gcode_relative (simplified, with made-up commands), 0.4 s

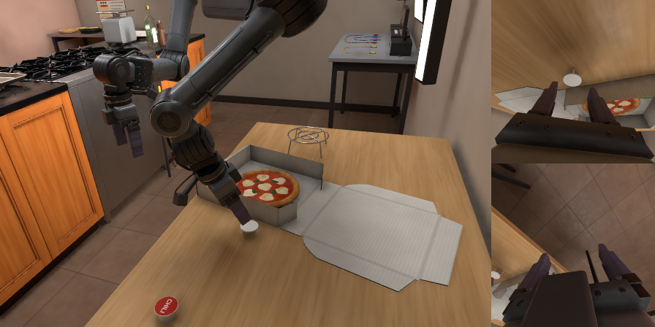R 463 19 164, 0 0 -100, 0 -100 0, 94. L 369 370 84, -40 11 -91, -27 -96 1, 57. Base. Camera 767 894 563, -55 -68 -48, -76 65 -5

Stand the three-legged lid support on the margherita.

T2 G91 G1 X-1.7 Y2.1 Z-5.0 A0.2 B0.4 C0.2 S57.2
